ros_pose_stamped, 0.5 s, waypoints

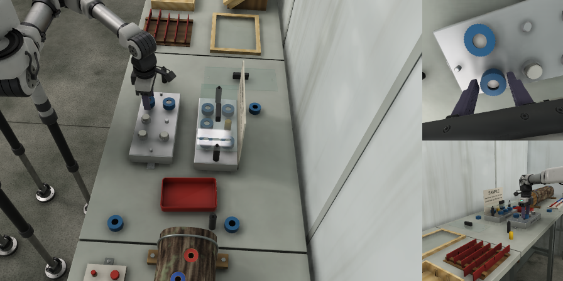R 497 243 68, -1 0 -100, 25 -97 0, 50. Base. Camera 956 -529 968, -18 60 -78, 94 33 4
pose: {position: {x: 0.4975, y: 0.2435, z: 0.0678}, orientation: {x: -0.992, y: -0.127, z: 0.003, w: 0.002}}
gripper: {position: 0.0498}
base: {forward: 0.0000, left: 0.0000, turn_left: 0.000}

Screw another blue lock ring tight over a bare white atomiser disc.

pose: {position: {x: 0.4974, y: 0.2437, z: 0.0679}, orientation: {x: -0.764, y: -0.645, z: 0.001, w: 0.005}}
base: {forward: -0.0001, left: -0.0001, turn_left: 0.000}
